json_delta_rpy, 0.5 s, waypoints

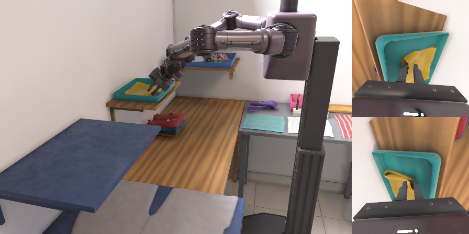R 671 -66 1162, 65 21 -73, -75 0 -67, 16. L 674 76 1162, 65 -21 -73, 75 0 66, 16. Base. Camera 113 1418 1624, 28 -88 -39, -95 -30 -3

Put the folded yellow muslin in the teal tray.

{"right": {"position": {"x": -27.2, "y": 0.4, "z": 41.5}, "rotation": {"roll": 0.1, "pitch": 3.7, "yaw": 0.0}}, "left": {"position": {"x": -27.8, "y": 0.3, "z": 40.8}, "rotation": {"roll": 0.3, "pitch": 3.4, "yaw": 0.2}}}
